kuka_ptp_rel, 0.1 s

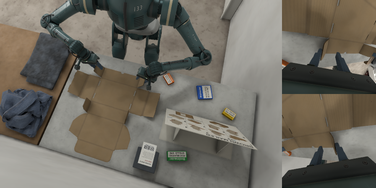R joints 31 58 -43 133 74 -84 66, 324 -165 877, 3 36 -93, -9 -93 -36, 40. L joints 39 46 -49 124 75 -89 57, 351 122 877, -4 -37 -93, -8 -92 37, 45. Torso joints 382. Base. Camera 807 235 1951, -32 -9 -94, -21 98 -2

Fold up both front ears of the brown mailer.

R: PTP_REL {A1 1.31, A2 -2.37, A3 -0.94, A4 -0.07, A5 -0.86, A6 -1.45, A7 1.73}
R: GRIP(24.5)
L: PTP_REL {A1 0.75, A2 -1.83, A3 -0.73, A4 0.10, A5 -0.83, A6 -0.76, A7 1.65}
L: GRIP(25.8)
